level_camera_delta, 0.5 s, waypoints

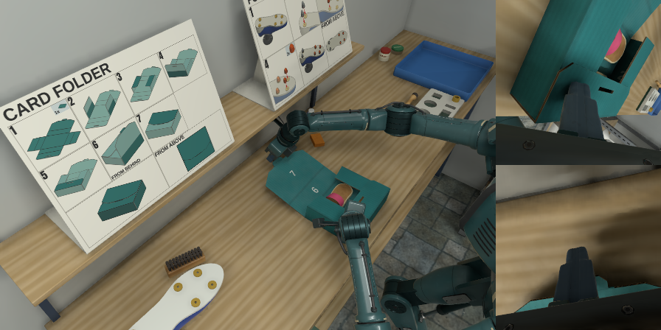R 78 911 944, -33 91 24, 61 1 79, 0. L 289 886 669, 21 71 67, 23 -70 68, 0. Base. Camera 1760, 0 71 71, 100 0 0

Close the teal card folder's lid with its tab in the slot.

R506510496503500504501 L500514498497500500501 B501500500
